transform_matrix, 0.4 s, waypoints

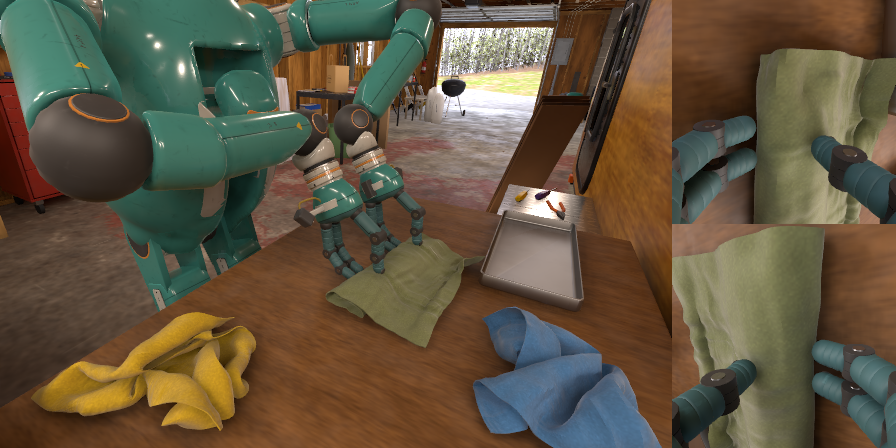R 434 -51 835, 52 0 -85, -85 12 -52, 36, tips 0 -27 146, 12 26 147, -12 26 147. L 451 77 834, 53 -1 -85, 84 -12 52, 35, tips 0 26 145, 12 -26 147, -12 -25 147. Base. Camera 655 -511 1138, -47 78 -41, 85 53 3
right matrix: -0.099 -0.848 0.520 0.434 -0.993 0.116 0.000 -0.051 -0.060 -0.516 -0.854 0.835; gripper: 0.036; thumb: 0.000 -0.027 0.146; index: 0.012 0.026 0.147; middle: -0.012 0.026 0.147
left matrix: 0.108 0.844 0.526 0.451 0.992 -0.124 -0.006 0.077 0.060 0.522 -0.851 0.834; gripper: 0.035; thumb: 0.000 0.026 0.145; index: 0.012 -0.026 0.147; middle: -0.012 -0.025 0.147
base: 0.000 0.000 0.000

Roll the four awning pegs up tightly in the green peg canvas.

right matrix: -0.098 -0.835 0.542 0.442 -0.993 0.116 0.000 -0.052 -0.063 -0.539 -0.840 0.835; gripper: 0.035; index: 0.012 0.025 0.147; middle: -0.012 0.027 0.147
left matrix: 0.107 0.830 0.548 0.459 0.992 -0.124 -0.006 0.076 0.062 0.544 -0.837 0.835; thumb: 0.000 0.026 0.146
